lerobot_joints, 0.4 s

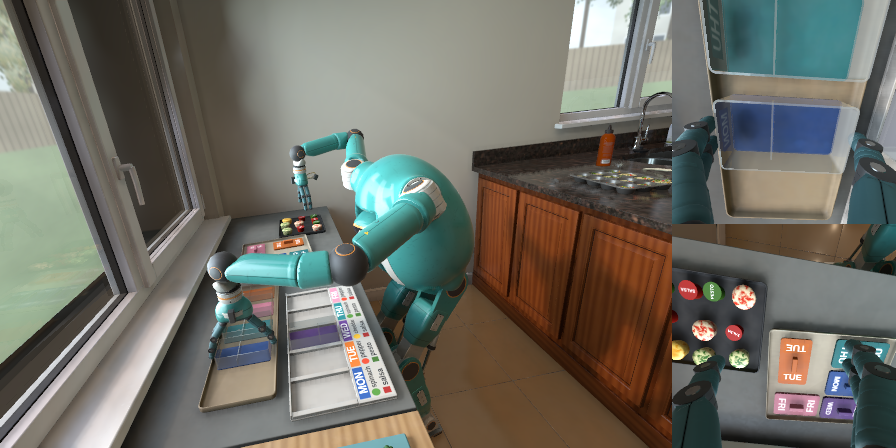R joints 102 143 -82 132 110 -83 -78, 248 -478 185, 0 0 -100, 0 100 0, 126, tips 0 -75 146, 12 74 147, -12 74 147. L joints 90 49 -58 67 -101 91 -156, 622 225 36, -1 -1 -100, -98 20 1, 126, tips 0 79 143, 12 -79 144, -12 -78 144. Torso joints 410. Base. Camera 582 982 604, -29 -89 -34, -93 34 -9
{"right_j1.pos": 102.4, "right_j2.pos": 142.5, "right_j3.pos": -81.6, "right_j4.pos": 131.7, "right_j5.pos": 110.0, "right_j6.pos": -83.0, "right_j7.pos": -78.1, "right_grip.pos": 100, "right_thumb_x.pos": 0.0, "right_thumb_y.pos": -74.9, "right_thumb_z.pos": 145.6, "right_index_x.pos": 11.5, "right_index_y.pos": 73.7, "right_index_z.pos": 146.7, "right_middle_x.pos": -11.5, "right_middle_y.pos": 73.7, "right_middle_z.pos": 146.7, "left_j1.pos": 90.3, "left_j2.pos": 49.1, "left_j3.pos": -58.1, "left_j4.pos": 66.6, "left_j5.pos": -101.5, "left_j6.pos": 91.0, "left_j7.pos": -156.1, "left_grip.pos": 100, "left_thumb_x.pos": 0.0, "left_thumb_y.pos": 79.3, "left_thumb_z.pos": 142.9, "left_index_x.pos": 11.5, "left_index_y.pos": -78.7, "left_index_z.pos": 143.9, "left_middle_x.pos": -11.5, "left_middle_y.pos": -78.5, "left_middle_z.pos": 144.0, "t1.pos": 410.5, "forward.pos": 0.0, "left.pos": 0.0, "turn_left.pos": 0.0}

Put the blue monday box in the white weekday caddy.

{"right_j1.pos": 102.4, "right_j2.pos": 142.5, "right_j3.pos": -81.6, "right_j4.pos": 131.7, "right_j5.pos": 110.0, "right_j6.pos": -83.0, "right_j7.pos": -78.1, "right_grip.pos": 100, "right_thumb_x.pos": 0.0, "right_thumb_y.pos": -74.9, "right_thumb_z.pos": 145.6, "right_index_x.pos": 11.5, "right_index_y.pos": 73.6, "right_index_z.pos": 146.8, "right_middle_x.pos": -11.5, "right_middle_y.pos": 73.6, "right_middle_z.pos": 146.8, "left_j1.pos": 90.3, "left_j2.pos": 49.1, "left_j3.pos": -58.1, "left_j4.pos": 66.6, "left_j5.pos": -101.5, "left_j6.pos": 91.0, "left_j7.pos": -156.1, "left_grip.pos": 96, "left_thumb_x.pos": 0.0, "left_thumb_y.pos": 71.7, "left_thumb_z.pos": 145.8, "left_index_x.pos": 11.5, "left_index_y.pos": -72.6, "left_index_z.pos": 146.6, "left_middle_x.pos": -11.5, "left_middle_y.pos": -71.4, "left_middle_z.pos": 146.5, "t1.pos": 410.5, "forward.pos": 0.0, "left.pos": 0.0, "turn_left.pos": 0.0}
